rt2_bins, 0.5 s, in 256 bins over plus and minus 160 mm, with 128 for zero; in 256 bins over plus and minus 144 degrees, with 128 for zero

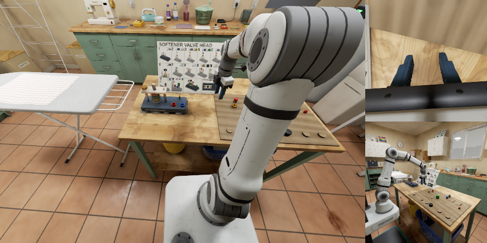R 530 -77 104, 0 0 -100, -98 -22 0, 41. Base. Camera 0 146 527, 63 -3 -77, -5 -100 0

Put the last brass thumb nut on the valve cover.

0 122 57 110 128 128 145 161 128 128 128
